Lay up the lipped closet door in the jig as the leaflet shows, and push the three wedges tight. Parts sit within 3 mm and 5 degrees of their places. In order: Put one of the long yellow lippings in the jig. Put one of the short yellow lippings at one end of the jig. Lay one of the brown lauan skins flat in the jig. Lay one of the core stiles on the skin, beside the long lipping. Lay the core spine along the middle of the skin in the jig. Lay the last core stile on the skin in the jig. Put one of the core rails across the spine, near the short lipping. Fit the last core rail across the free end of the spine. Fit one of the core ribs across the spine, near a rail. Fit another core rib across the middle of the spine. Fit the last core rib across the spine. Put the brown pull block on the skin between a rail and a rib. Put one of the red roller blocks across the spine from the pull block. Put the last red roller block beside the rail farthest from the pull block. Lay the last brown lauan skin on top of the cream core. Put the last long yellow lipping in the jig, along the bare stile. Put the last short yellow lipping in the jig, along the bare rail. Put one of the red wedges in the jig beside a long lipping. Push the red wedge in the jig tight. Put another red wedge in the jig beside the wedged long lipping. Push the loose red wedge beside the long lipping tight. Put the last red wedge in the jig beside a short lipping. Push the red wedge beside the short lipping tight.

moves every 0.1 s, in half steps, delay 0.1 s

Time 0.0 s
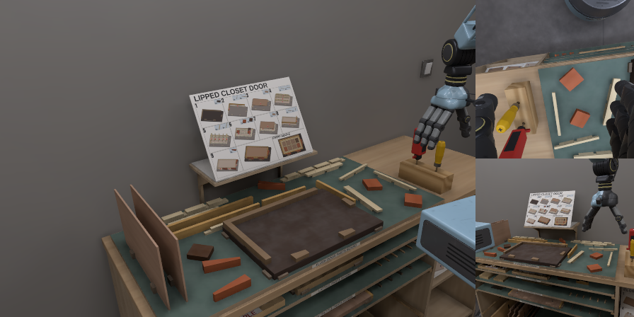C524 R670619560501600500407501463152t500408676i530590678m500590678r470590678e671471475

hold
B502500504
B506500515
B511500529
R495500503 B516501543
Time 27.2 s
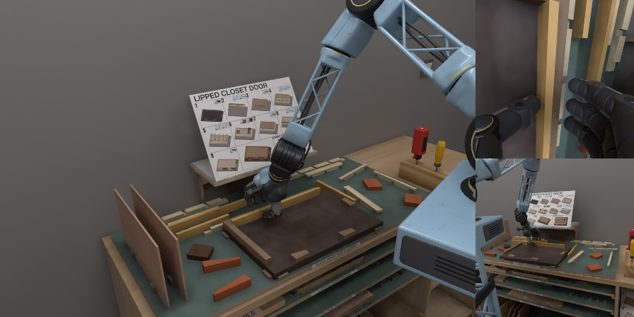C524 R513668541473586544453449572033t500469676i530526678m500526678r470525678e587508519

R501480496t500503500
R505460491496498501500t500501499i500499500m500499500r500498500
R507444477481492506500t500501499i500501500m500500501r500499500
R511440468467486510500t500506498i500498499m500497499r500497499e552426469
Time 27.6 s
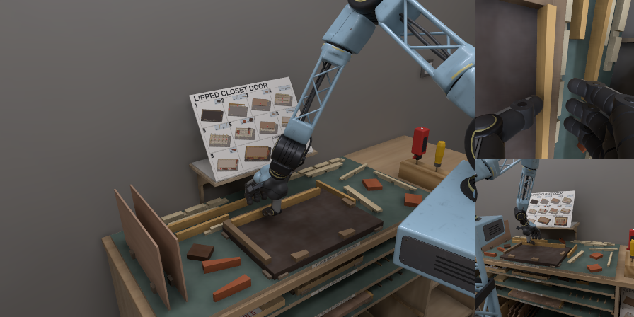C524 R514664540473586543452449572031t500472676i530526678m500526678r470525678e588503517

R511448468463484509500t500507498i500497499e544434468
R507458471465484510500t500502501i500498501m500497500r500499501e513440460
R505464472467484510500t500503500i500499501m500497500r500498500e474440443
R503462472469484511500t500498502i500501501m500501501r500501501e447442432
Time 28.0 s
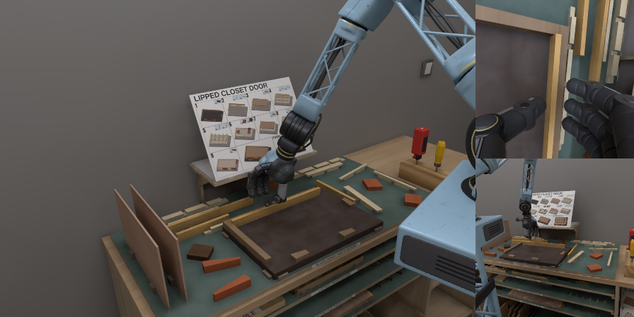C524 R516654533465592519448464577023t500477674i530524677m500523677r470523677e596489510

R503460472469486511500t500499500i500499500m500501500r500499500e448456439
R507462473468486508500t500499501m500501500r500501500e471472461
R511466474468486506500e489486482
R510468476470486507500i500499500
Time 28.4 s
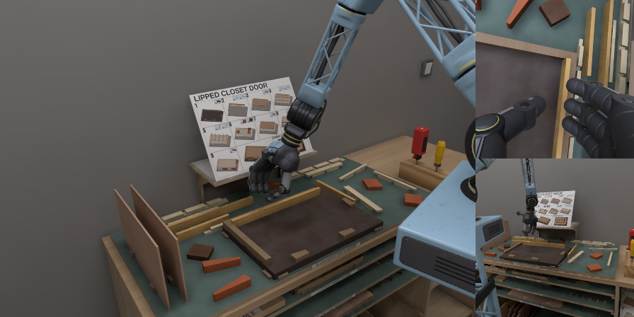C524 R517647526458591498442475578024t500476676i530524678m500523678r470522678e589480499

R506480483480490504500
hold
hold
R500500500r500499500
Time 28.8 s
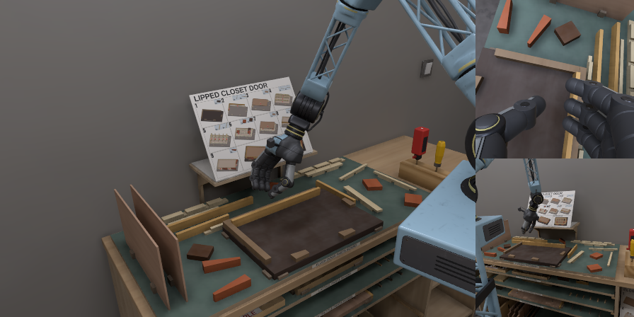C524 R518641522456587479437486577025t500475676i530523678m500523678r470523678e589479498

R498500499
R481504494503502497500
R461508485504504493500
R444512479508504490500
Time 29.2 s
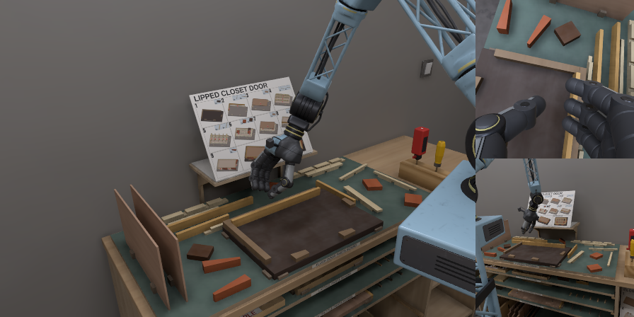C524 R517642522456588480438487577025t500475676i530523678m500523678r470522678e587479498

R436516477511506487500
R430518475511506485500e416504454
R427518474511508485500e416508454
R428518474511508485500e416510449
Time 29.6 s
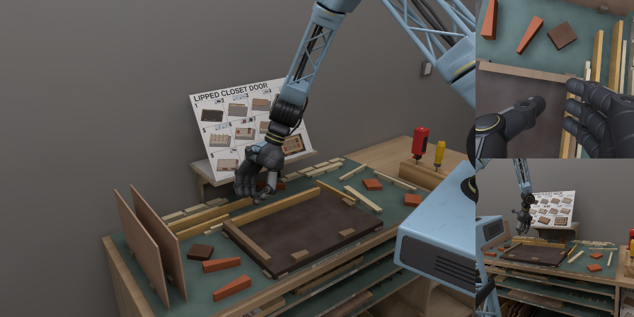C524 R506644518462592486439487578024t500475676i530523678m500523678r470522678e572480491

R432518476509506484500e414514442
R432516476511506485500e417516437
R434514476511506487500e420518436
R435516479511506487500e422522437
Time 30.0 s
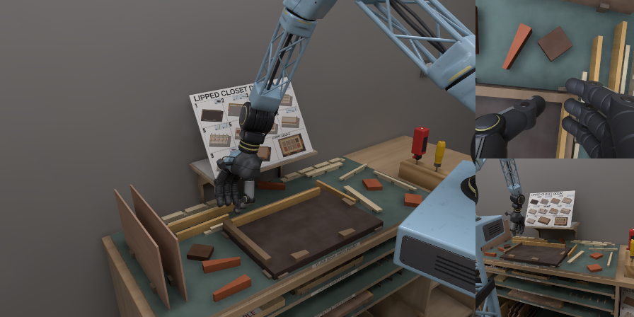C524 R489649513473596495442488581024t500475676i530523678m500523678r470522678e555483479

R434518485509506486500e421530438
R432524495509506486500e421540440
R434528508509506486500e423552445
R441532525508506488500
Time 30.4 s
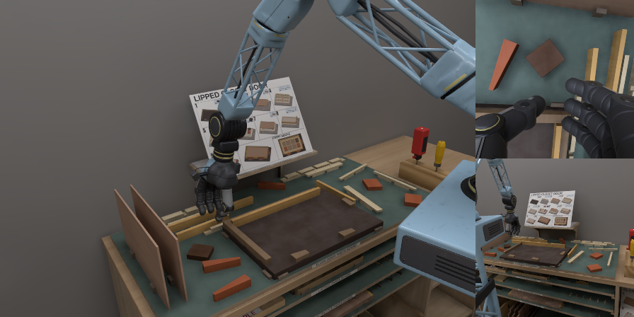C524 R477652510481598501444489582024t500475676i530523678m500523678r470522678e538490467

R447532539508504490500
R455532546507504492500
R459530548506504494500
R465530541506502496500
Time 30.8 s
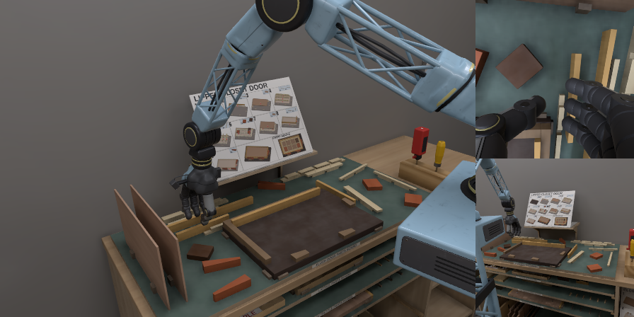C524 R463660518491599507447490584024t500475676i530523678m500523678r470522678e525503462

R472530535506502496500
R484524522
R493512508
hold
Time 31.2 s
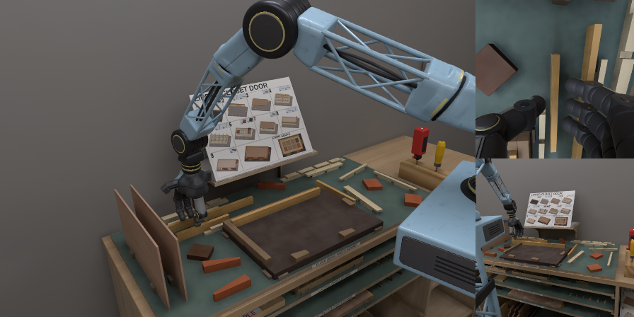C524 R458665525495599510448489584024t500475676i530523678m500523678r470522678e519514462

hold
R500498500500500500500
hold
hold
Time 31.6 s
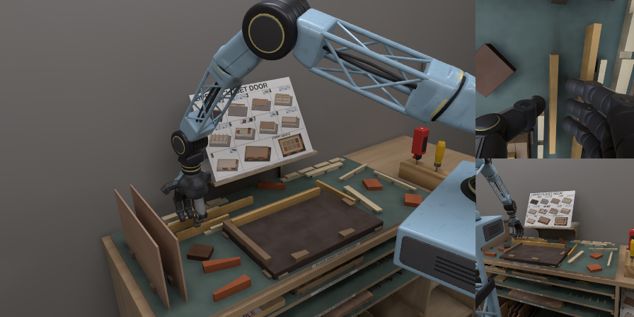C524 R457666525495599510448489584024t500475676i530523678m500523678r470522678e519515462

R501512503500498500500
R503532505498496499500
R502542507
R501540504
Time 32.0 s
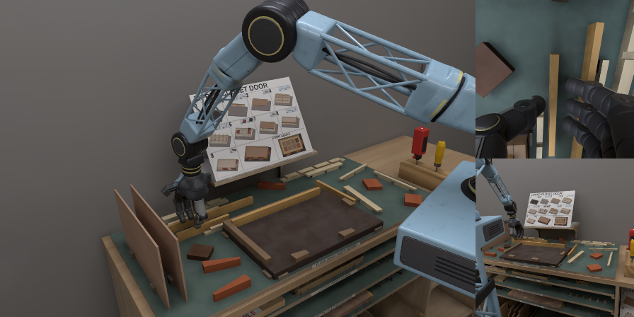C524 R457669526495599510446489584024t500475676i530523678m500523678r470522678e519517464

R501526503
R502512501
hold
Rt500501500
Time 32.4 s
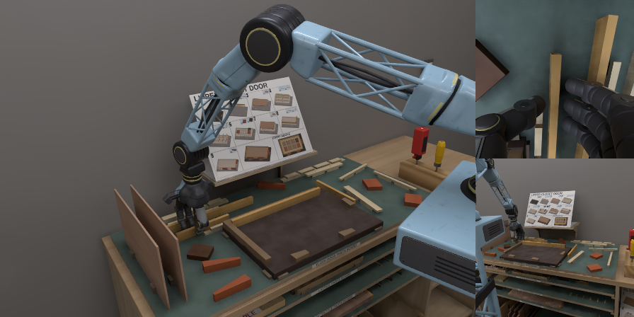C524 R458675526495599509446490584024t500475676i530523678m500523678r470522678e518521466

Rt500505500i500496500m500497500r500496500
Rt500506500i500495500m500496500r500495500
Ri500495500m500496500
Rt500506500i500495500m500496500r500495500
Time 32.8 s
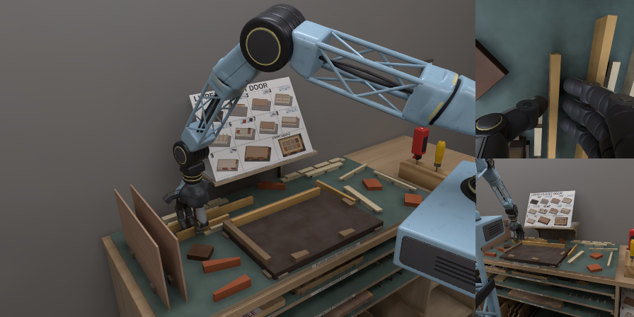C524 R458675526495599509446489584020t500479676i530520678m500521678r470520678e518521466

Rt500506500i500495500m500496500r500495500
Rt500506500i500495500m500496500r500495500
Rt500500499i500495500m500495500r500501500
Rt500500499i500500499m500495500r500501500
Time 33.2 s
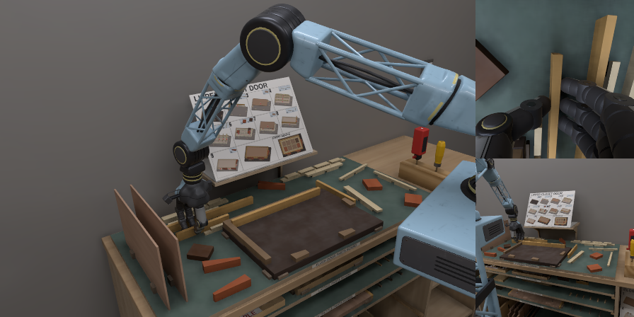C524 R458675526495599509446489584010t500483677i530515679m500516678r470515679e518521466

Rt500503499i500499499m500501500r500498499
Rt500514495i500495498m500497498r500493498
Rt500522491i500490497m500493497r500489496
Rt500526488i500486495m500488495r500486495
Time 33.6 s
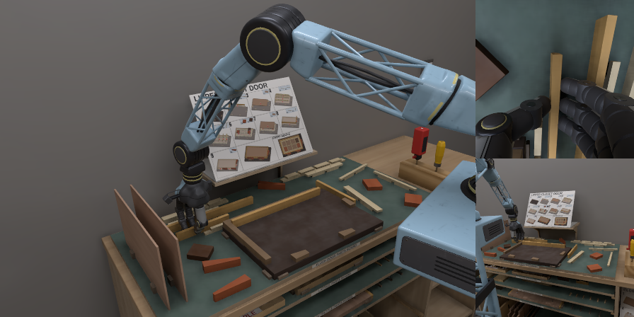C524 R458675526495599509446489584009t500483676i530515678m500516678r470515678e518521466

Rt500524488
Rm500488495
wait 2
R505472497502492501500
R512446496502484501500
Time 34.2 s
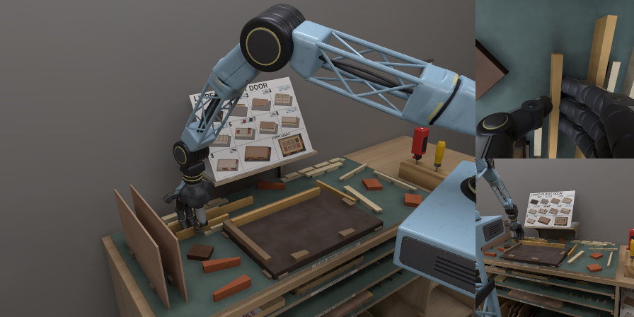C524 R458675526495599509446489583006t500486676i530515678m500515678r470515678e518521466

R524440491503474503500
R537454485504462506500
R547462480506452506500
R554464476506446506500
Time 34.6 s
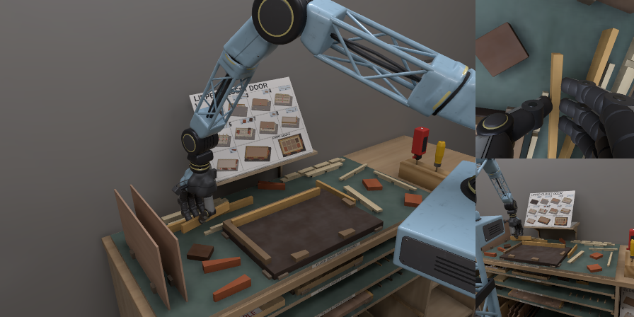C524 R463663524489599511428485568006t500486676i530515678m500515678r470515678e525508466

R557468473506448508500
R559472473504452508500
R560476471502456507500
R561480469500456506500
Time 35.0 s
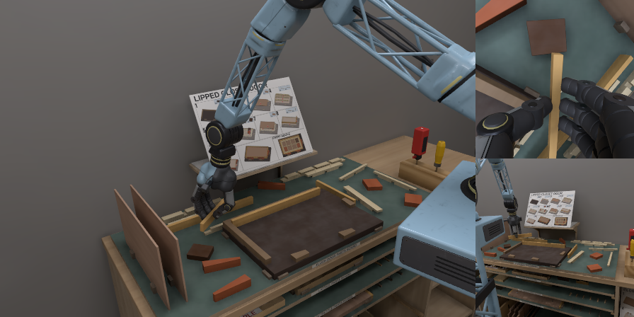C524 R475657518480597510409478536006t500486676i530515678m500515678r470515678e540494474

R561486469500456506500
R562488472500456506500
R563492468498454508500
R566496465498452508500e590492567
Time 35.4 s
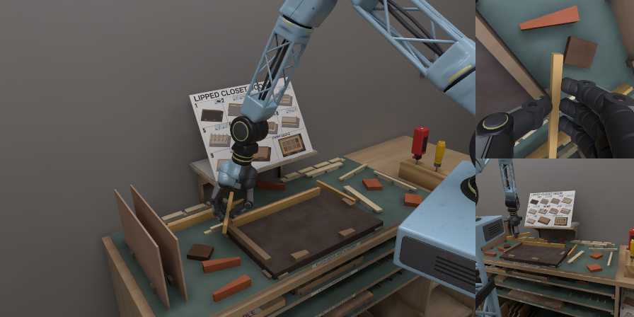C524 R486654511474596504404473508006t500486676i530515678m500515678r470515678e556486485

R568504467497452510500e586502566
R566512467495452509500e585514568
R562520472494454506500e583530574
R556528476494458506500e579540574
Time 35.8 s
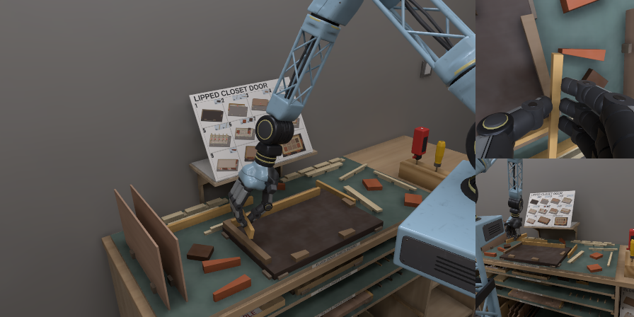C524 R500654503468595493409468474006t500486676i530515678m500515678r470515678e574486498

R546538481496466507500e559548565
R534544486496474505500e537550554
R518532491497486501500
R506512496t500523489r500486494
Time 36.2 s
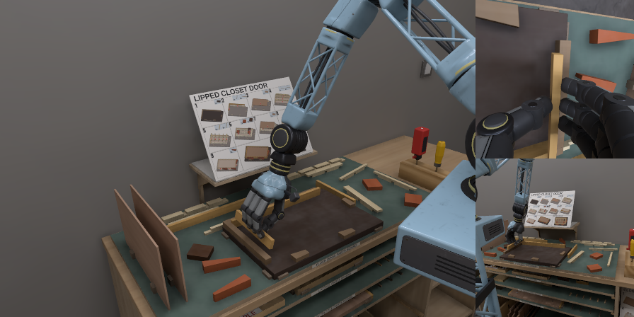C524 R510662499468593481421463451006t500486676i530515678m500515678r470515678e586494511

R501500498498500499500
hold
hold
hold
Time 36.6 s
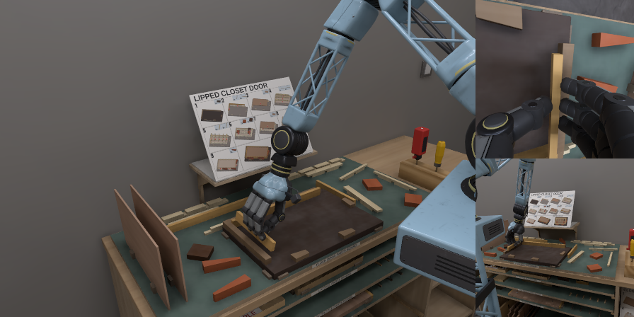C524 R511663498468593481422462451006t500486676i530515678m500515678r470515678e587496512

hold
hold
R497514497496500499500
R491526495494500498500
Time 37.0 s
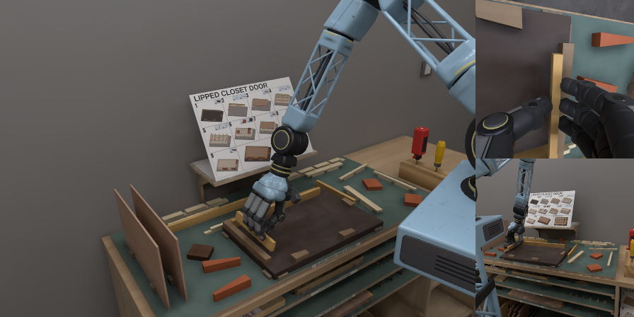C524 R511663498468593481422462451006t500486676i530515678m500515678r470515678e587496512

R493532496494500498500
R496528499498500499500t500517492i500489495m500491496r500489496
R499518497t500505498i500497499m500497499r500496499
R495518496t500499500i500500501m500499500r500499500
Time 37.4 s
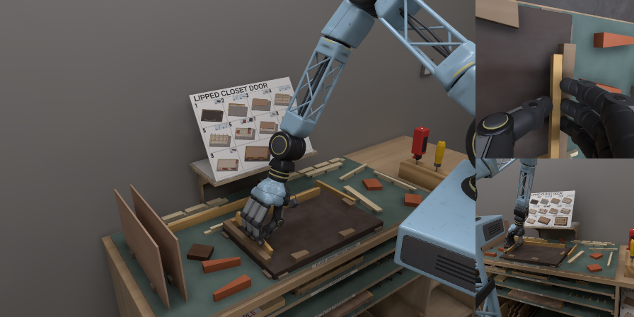C524 R510667498468592478421462451006t500486675i530515678m500516677r470515678e585501515

R492514493t500498501i500500501m500499500r500499500
R490506492t500498501m500500499r500500499
R490502492t500499500i500501499m500501500r500501500
R488502492t500498500i500503500m500503500r500503500
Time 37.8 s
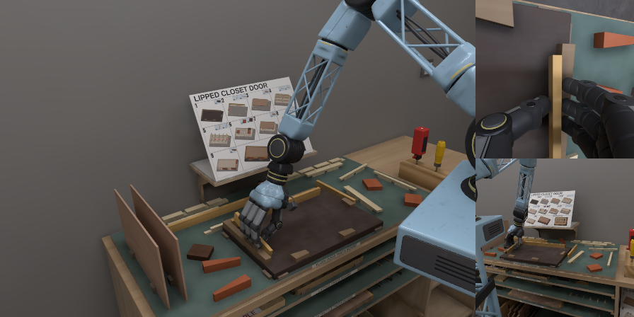C524 R508668496468592478421462452011t500483676i530516679m500517678r470517678e584502515

R487502494t500492499i500506499m500507500r500507500
R488504492t500488499i500509500m500510500r500512500
R489504494t500489498
Rt500491499m500504500r500504500
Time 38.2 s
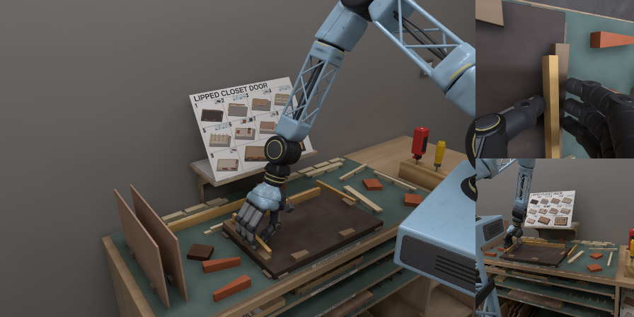C524 R506669495469592478421462452027t500474676i530523678m500524678r470524678e581502514

hold
Rr500498500
Rt500498500
Rt500499501
Rt500500501
Rt500501501
R501500498t500502501
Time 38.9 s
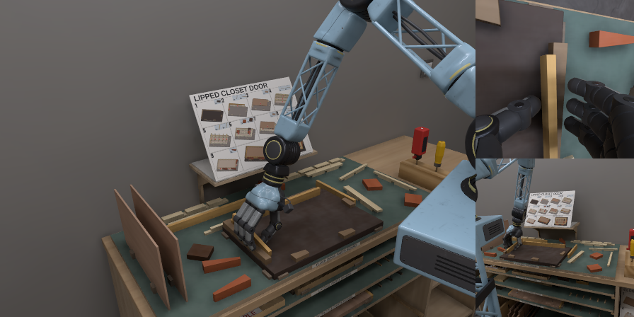C524 R505669495469592478421462451035t500469675i530526679m500526678r470526678e581503514

Rt500500501i500502500m500501501r500502501
R501498498508500496500
R501496498518500491500m500501500r500502500
R499494496521502488500
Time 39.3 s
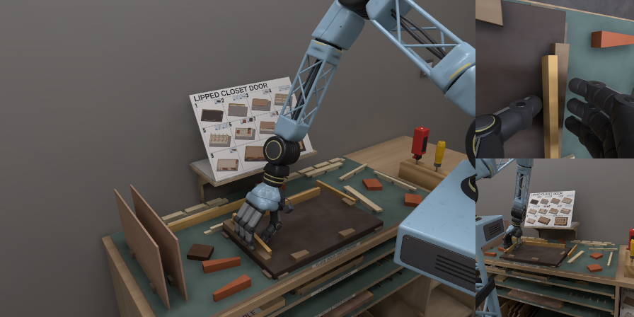C524 R506669495470594482421465450035t500470676i530527679m500527678r470527678e578501512

R499492497520502490500t500501500
R502492501520502490500
R503494499520500490500
R499494496520500490500
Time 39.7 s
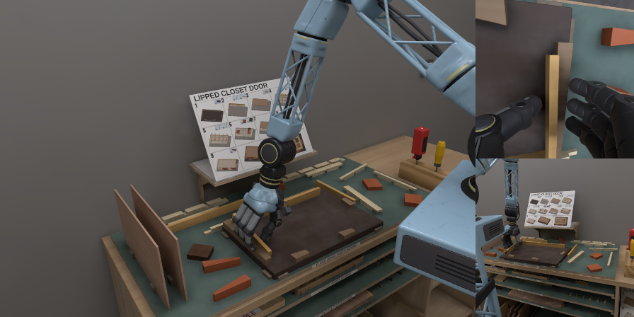C524 R506668495477597495418478447034t500470676i530528679m500527678r470528678e562492495

R501494498518502489500
R500492500516502490500
R500496500510500495500
R500498500505500497500
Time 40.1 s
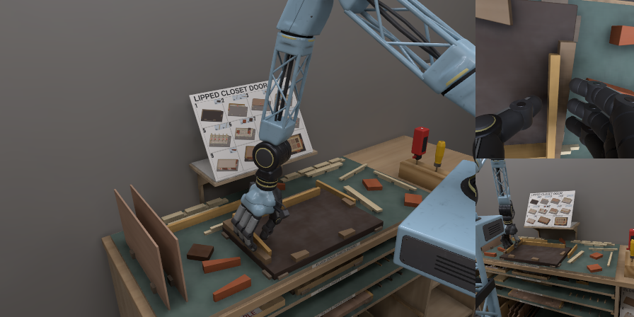C524 R507667495482598506417488446034t500470676i530528679m500527678r470528678e548487478

hold
R500500500t500503499i500497499m500499500r500498500
Rt500506499i500494499m500496500r500495500
Rt500505500
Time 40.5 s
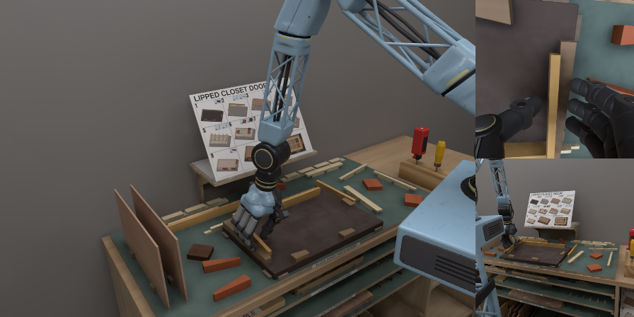C524 R507666495483598508417490446033t500471676i530527678m500527678r470527678e546487475

Rt500504500i500495500m500496500r500495500
Rt500504500i500501500m500496500r500495500
Rt500505500m500496500r500495500
Ri500501500m500496500r500495500
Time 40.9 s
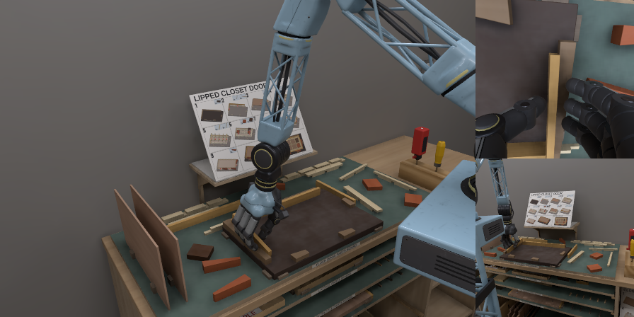C524 R507666495483598508417490446023t500476676i530524678m500522678r470521678e546487474

Rt500504500m500496500r500495500
Rt500504500m500496500r500495500
Rt500499500m500496500r500495500
Rt500499500m500496500r500495500
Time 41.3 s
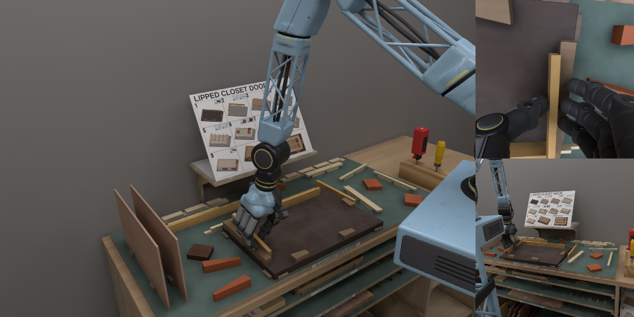C524 R507666495484598508417490446014t500481676i530525678m500518678r470516678e546487474

Rm500496500r500499500
Rm500496500r500501500
Rm500496500
Rm500496500
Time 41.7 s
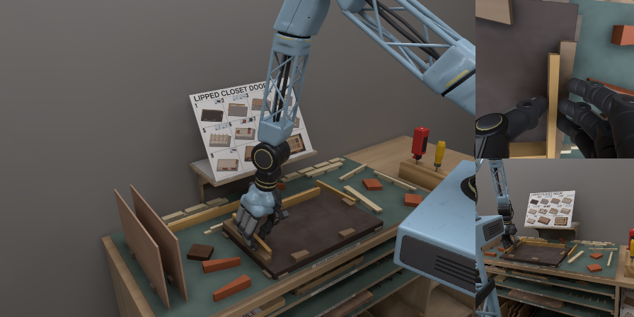C524 R507666495483598508417490446011t500479676i530525678m500513678r470514678e546487474

Rm500495500
Rt500505498i500497499m500498499r500497499
Rt500514495i500492498m500495497r500492497
Rt500522490i500488496m500491495r500488495
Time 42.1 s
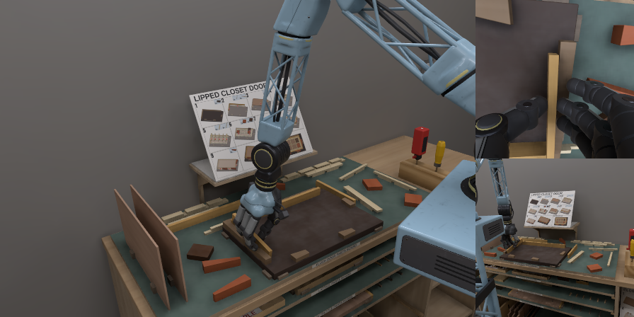C524 R507666495483598508417490446009t500479676i530524678m500512678r470514678e546487474

Rt500522490i500488496m500488495r500489496
Ri500487496m500487495r500488496
hold
Rr500488495
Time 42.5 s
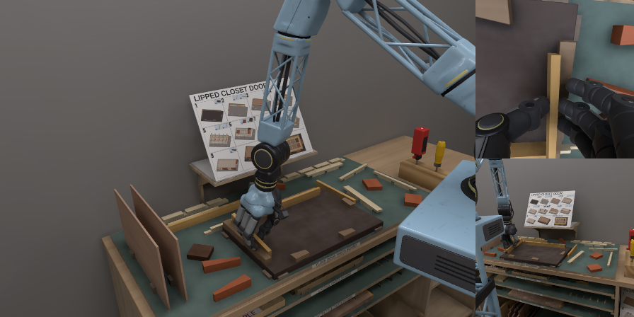C524 R506666495483598508417490446006t500483674i530523678m500512678r470513678e546487474

hold
hold
R503494499
R503488497
R506482494497500501500
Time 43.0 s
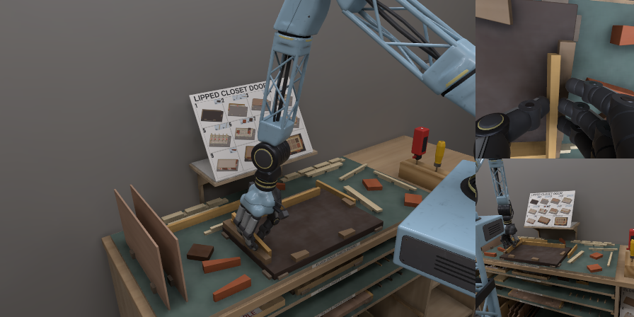C524 R507666495483598508417490446006t500483674i530519677m500512678r470512678e546487474

R507484492495500503500t500519492i500497499m500486494
R509492499491500503500
R505496504485500506500
R506496508481500506500
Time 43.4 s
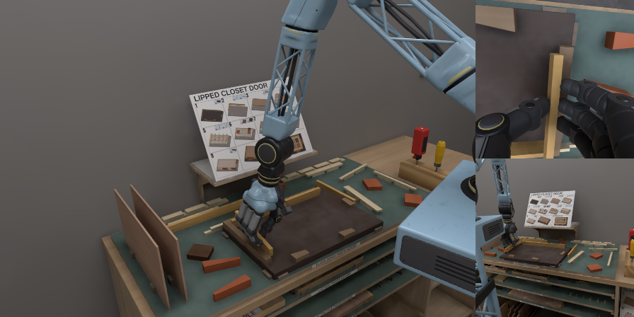C524 R508663494482598503417486446006t500483675i530515675m500512678r470512677e551485478

R508496509481500506500
R508498509480500508500e577522580
R506498508479500508500e579526579
R504496508483500507500
